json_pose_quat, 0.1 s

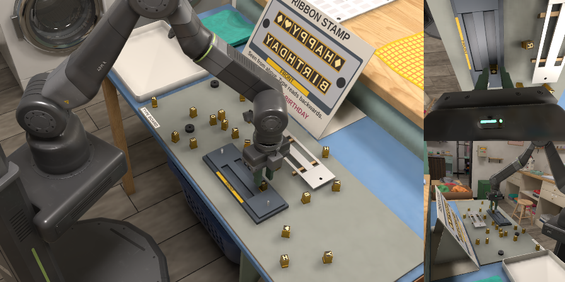R 285 -485 69, -1 0 -100, 92 -40 -1, 26. Base. Camera -471 -849 1072, 57 39 -72, 56 -83 -1
{"arm": {"position": [0.285, -0.485, 0.069], "rotation": [0.002, -0.836, -0.549, 0.002], "gripper": 0.026}, "base": [0.000, 0.000, 0.000]}

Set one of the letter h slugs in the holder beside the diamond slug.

{"arm": {"position": [0.307, -0.493, 0.073], "rotation": [-0.002, -0.809, -0.588, 0.002]}}
